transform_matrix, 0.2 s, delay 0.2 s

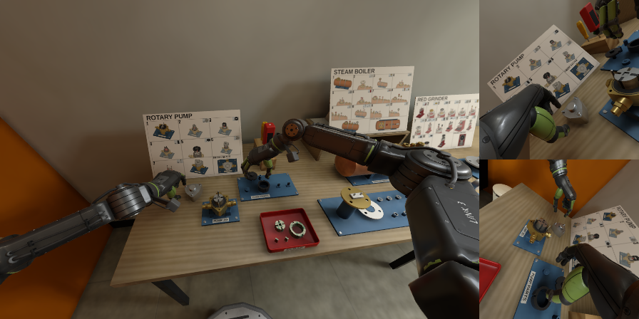R 525 -138 117, 2 -1 -100, 22 98 0, 60, tips 15 9 125, 23 84 126, 6 84 126, -10 40 66, -22 39 59. L 515 152 89, 32 -11 -94, -88 33 -34, 23, tips 14 -20 125, 15 -74 125, 7 -44 74, -10 -40 66, -21 -39 60. Base. Head -8 40. Camera 107 -12 561, 76 -11 -65, -14 -99 0
right matrix: -0.975 0.221 0.019 0.525 0.221 0.975 -0.008 -0.138 -0.020 -0.004 -1.000 0.117; gripper: 0.060; thumb: 0.015 0.009 0.125; index: 0.023 0.084 0.126; middle: 0.006 0.084 0.126; ring: -0.010 0.040 0.066; little: -0.022 0.039 0.059
left matrix: -0.347 -0.882 0.319 0.515 -0.938 0.328 -0.115 0.152 -0.003 -0.339 -0.941 0.089; gripper: 0.023; thumb: 0.014 -0.020 0.125; index: 0.015 -0.074 0.125; middle: 0.007 -0.044 0.074; ring: -0.010 -0.040 0.066; little: -0.021 -0.039 0.060
base: 0.000 0.000 0.000
head: -0.138 0.702

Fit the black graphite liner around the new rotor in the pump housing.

right matrix: -0.997 0.075 0.000 0.541 0.075 0.997 0.001 -0.177 0.001 0.001 -1.000 0.076; little: -0.021 0.040 0.059
left matrix: -0.347 -0.882 0.318 0.515 -0.938 0.328 -0.115 0.152 -0.003 -0.339 -0.941 0.088; thumb: 0.015 -0.020 0.125; little: -0.021 -0.039 0.059
